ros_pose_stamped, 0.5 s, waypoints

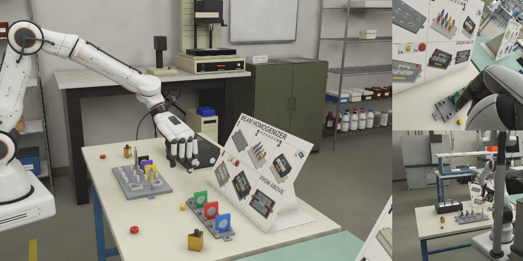R 575 -288 126, -1 2 -100, 25 -97 -2, 33, tips 21 29 176, 21 105 178, 9 62 105, -14 57 94, -30 56 84. Camera -135 -1315 625, 58 76 -29, 80 -60 0
pose: {position: {x: 0.5750, y: -0.2877, z: 0.1257}, orientation: {x: -0.992, y: -0.124, z: 0.003, w: 0.009}}
gripper: {position: 0.0333}
thumb: {thumb_x: 0.0212, thumb_y: 0.0286, thumb_z: 0.1765}
index: {index_x: 0.0214, index_y: 0.1047, index_z: 0.1782}
middle: {middle_x: 0.0092, middle_y: 0.0617, middle_z: 0.1051}
ring: {ring_x: -0.0139, ring_y: 0.0572, ring_z: 0.0938}
little: {little_x: -0.0299, little_y: 0.0557, little_z: 0.0845}

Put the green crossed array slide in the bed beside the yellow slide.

pose: {position: {x: 0.5767, y: -0.3942, z: 0.1034}, orientation: {x: -0.994, y: 0.109, z: -0.002, w: -0.002}}
thumb: {thumb_x: 0.0213, thumb_y: 0.0280, thumb_z: 0.1765}
index: {index_x: 0.0214, index_y: 0.1045, index_z: 0.1781}
middle: {middle_x: 0.0091, middle_y: 0.0623, middle_z: 0.1045}
ring: {ring_x: -0.0140, ring_y: 0.0571, ring_z: 0.0931}
little: {little_x: -0.0305, little_y: 0.0555, little_z: 0.0847}
